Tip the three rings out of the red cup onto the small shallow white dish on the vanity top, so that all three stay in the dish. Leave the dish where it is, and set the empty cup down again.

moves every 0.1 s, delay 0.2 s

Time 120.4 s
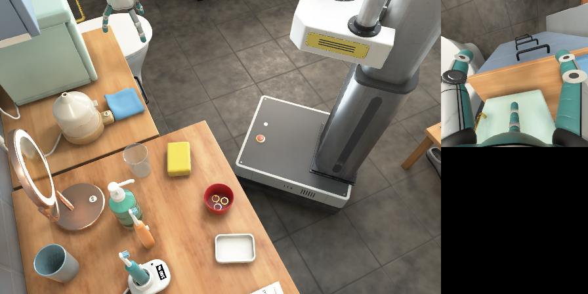C558 R421694492500600500465500406142t500418647i571541647m429541647e446633491

hold
R503500497500499501500t500504500i497498500m503498500
R507500492500498503500t500507500i494496500m506497500
R516499483500495506500t500510500i492495500m508495500
R524499474500492509500t500510500i491495500m509495500
R533498463499488512500t500509500i491495500m509495500
R539496454499486514500t500507500i491495500m509495500
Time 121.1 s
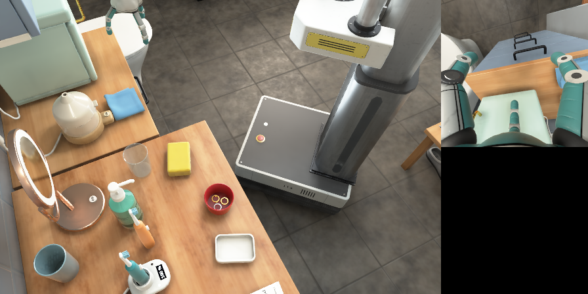C558 R425694487495600500470498405130t500427647i563536647m437536647e451633488

R543494448499484514500t500505500i491495500m509495500
R544493446499482514500t500505500i491495500m509495500
R542493445499481513500t500506500i491495500m509495500
R542493445499481512500t500507500i491495500m509495500
R538492443498481510500t500508500i490495500m510494500
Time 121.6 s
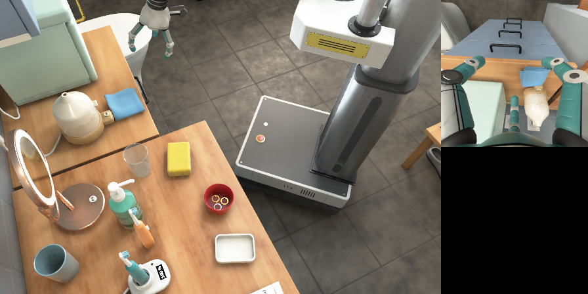C558 R445692463472596494498493400102t500438647i550529647m450529647e483633472

R533492441498480509500t500508500i490494500m510494500
R527492438498480508500t500508500i490494500m510494500
R523493435499480508500t500508500i490494500m510494500
R523494435499481507500t500508500i490494500m510494500
R525495436499481506500t500509500i490494500m510494500
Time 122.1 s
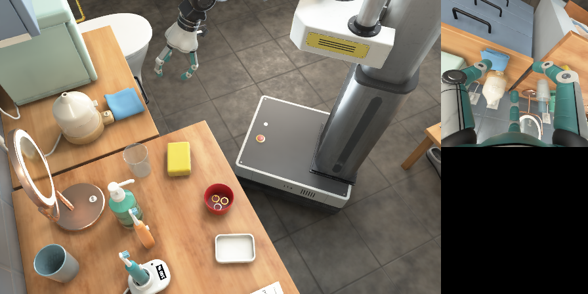C558 R462688432460590481532494406072t500450647i535520647m464521647e507633456

R530495439499481505500t500510500i495497500m505497500
R534495441499480505500t500511499i496498499m504498499
R538496443499480505500t500511499
R542496445500481504500t500504499i493496498m507496498
R541497445500481504500t500511496i482490492m518490492
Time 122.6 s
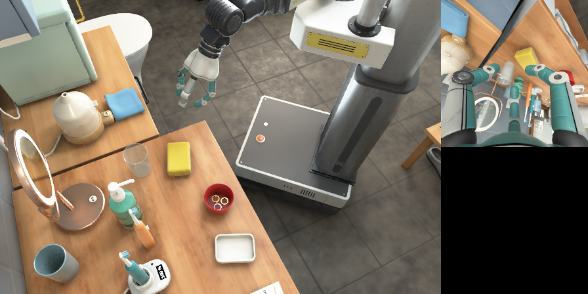C558 R476685400460585467562499422046t500465647i525515647m475515647e519633438

R537497443500481504500t500501500i501500500m499500500
R532499440501482503500t500502500i501500500m499500500
R528499437501483503500t500499502i510506504m490505504
R524499438501484503500t500500501i505503502m495503502
R521499441501485503500
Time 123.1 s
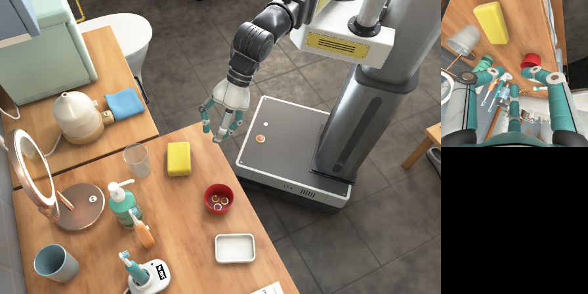C558 R496684371466583456584506445033t500472645i520511645m480511645e531633419

R517499448501488502500
R514499457500491501500
R510499469500493501500
R507499479500495501500
R504500489
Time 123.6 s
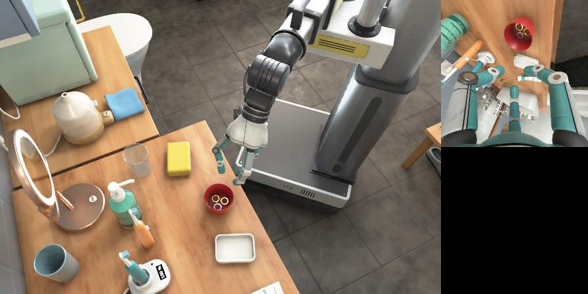C558 R505684344472583451593510465039t500472646i524514646m476514646e535633397

R502500496500499500500
hold
hold
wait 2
R500505500e499506500
R500514500e499514500
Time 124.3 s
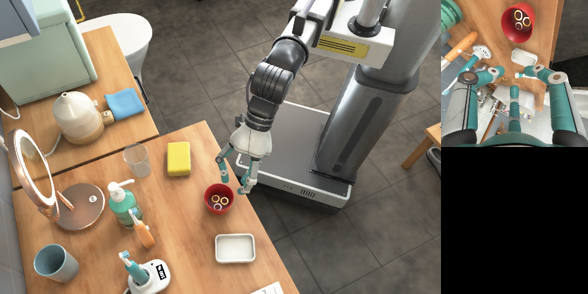C558 R507684340473583451594511468039t500472646i524514646m476514646e535633392

R499523500e499521499
R499527500e499524498
R500526500e499524499
R500521500e500522501
R500513500e501513501
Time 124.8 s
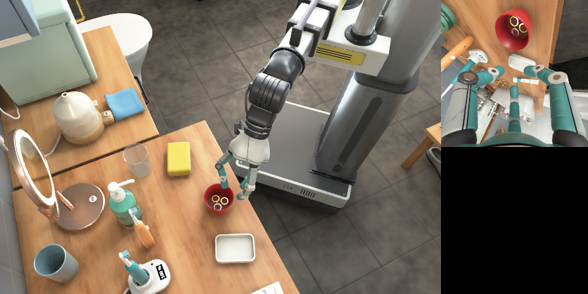C558 R506693340474583451594511468039t500472646i524514646m476514646e535640391

hold
hold
hold
R499499501
R498500502
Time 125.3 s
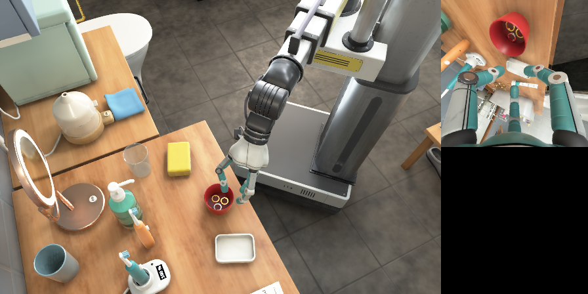C558 R506697340473583451594511468039t500472646i524514646m476514646e535646391

R497500503500501500500
R496500503
R496500503
R497500502
hold
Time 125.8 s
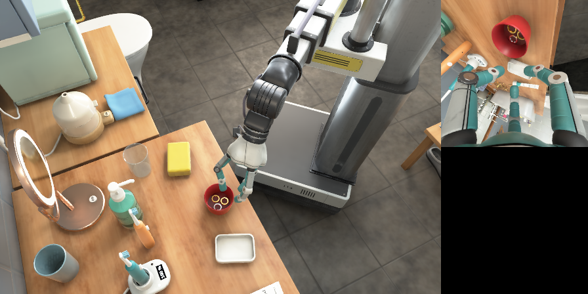C558 R505697341473583451594511467039t500472646i524514646m476514646e535646392

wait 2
R500504500e500504500
R500512500e500513500
R500522500e499520499
R500528500e498524497
R500531500e498524496
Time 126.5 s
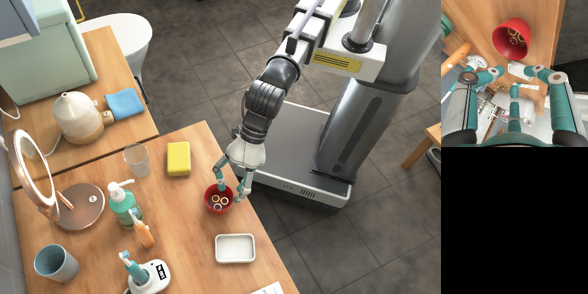C558 R505699341473583451594511467039t500472646i524514646m476514646e534648393

R500529500e499524497
R500527500e499524499
R500523501e501524502
R500515500e501517503
hold
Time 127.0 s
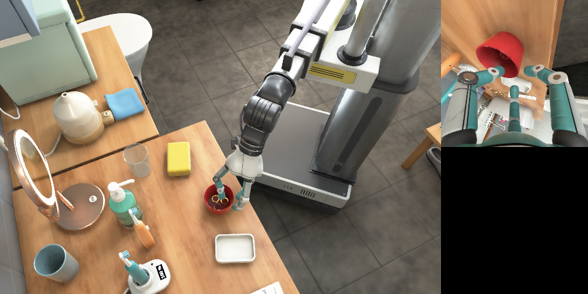C558 R505712341473584452594511467039t500472646i524514646m476514646e534661392

R500499500
hold
hold
Rt500502500i499500500m501500500
Rt500513501i491495501m509495501
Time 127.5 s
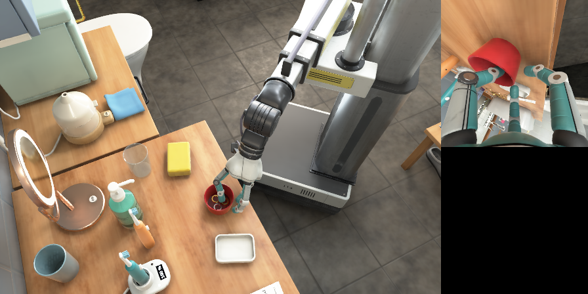C558 R504716341473583451594511467039t500472646i524514646m476514646e534665393

hold
Rt500515500i490494500m510494500
Rt500514497
hold
Rt500507498
Rt500507497i498498499m502499499
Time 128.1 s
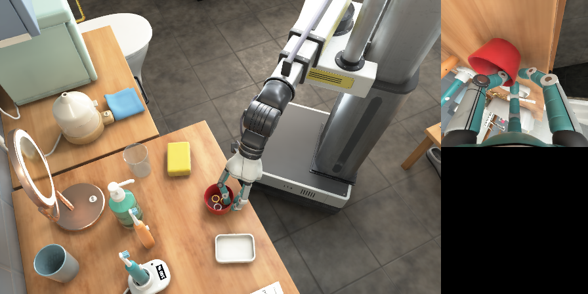C558 R504716341473583451594511467012t500490647i514508647m486508647e534665393

Rt500509497i497497499m503498499
Rt500510495i496495498m504496498
Ri495493497m504495498
Rt500509494i495491496m505493497
Rt500508494i494490496m505491497
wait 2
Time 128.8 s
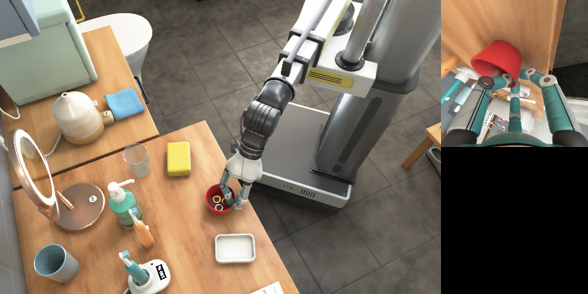C558 R504716341473583451594511467007t500495645i512509647m488508647e534665393

hold
R500498500499501500500
R500495500496501501500
R500489500492502503500
R500483499488504504500
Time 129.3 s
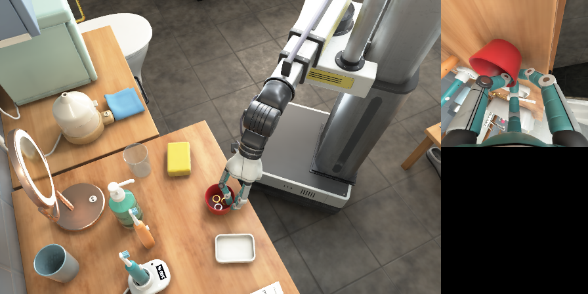C558 R504716341473582450594511467007t500494645i512507647m488506647e534665393

R501478496484506503500
R501473492480507502500
R502471486479508500500
R504470481478509498500
R506470475479508496500
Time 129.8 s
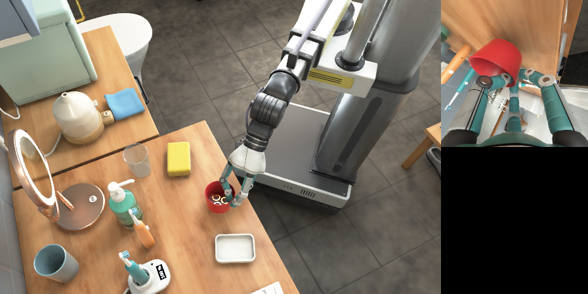C558 R504707339465568436590506457007t500493645i512507647m488506647e539665400

R507471473479507495500
R506472471479507493500
R507473470479506492500
R507474470479505491500
R507475471479505490500
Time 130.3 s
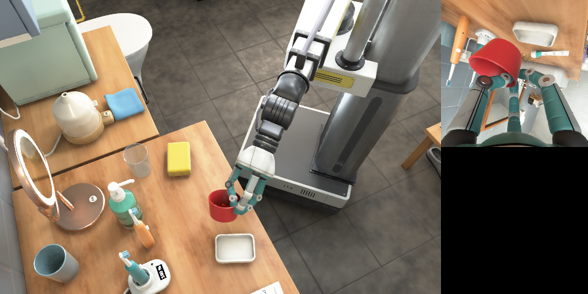C558 R507692326458544421583482447006t500493645i512507647m488506647e544664397

R506476472480504488500
R505477474481504487500
R504479478482503486500
R504480480482502485500
R502482484483502484500
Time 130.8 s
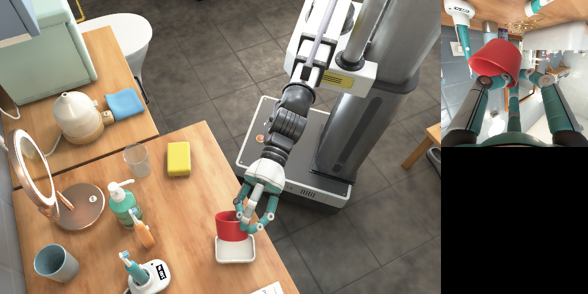C558 R510679311457523412571449452006t500494645i512507647m488506647e546665388

R501484488484502484500
R500487492486502484500
R499490496488501486500
R499494498492501489500
R499496500495501492500
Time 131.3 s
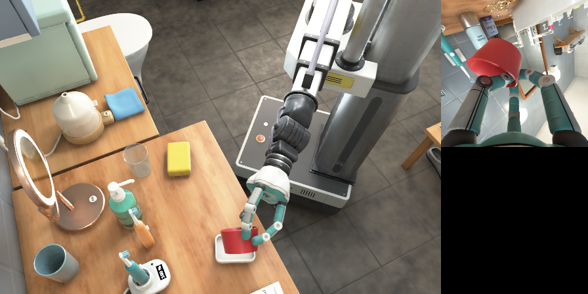C558 R511671303459509409552421468006t500494645i512507647m488506647e546665382

R499498500497501495500
hold
hold
hold
R500501501
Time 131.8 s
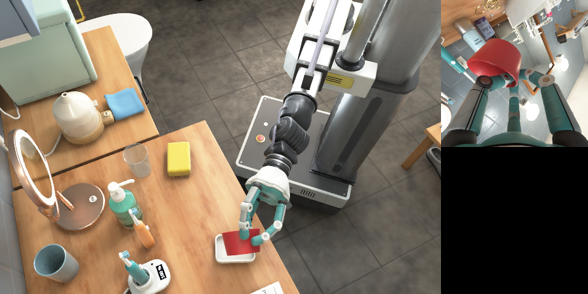C558 R510669303458506409541412475006t500494645i512507647m488506647e546665381

R500506501e500507500
R500514500e500515500
R500522500e500521500
R500528500e500524500
R500529500e500524500
R500528500e500524500
